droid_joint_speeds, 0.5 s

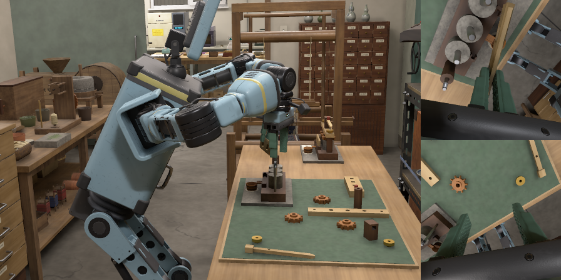R joints 139 68 -92 113 -74 104 -104, 429 -354 264, -1 0 -100, -49 -87 0, 60. L joints 136 19 -100 99 120 -84 -2, 424 27 207, -21 -4 -98, -96 -20 22, 8. Torso joints 401. Base. Camera 254 -1863 671, -1 97 -24, 100 1 -3

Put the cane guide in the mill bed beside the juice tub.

[0.00, 0.00, 0.00, 0.00, 0.00, 0.00, 0.00, 0.45, -0.01, -0.01, -0.02, 0.26, -0.41, 0.11, -0.27, 1.00, 0.000, 0.000, 0.000, 0.000]
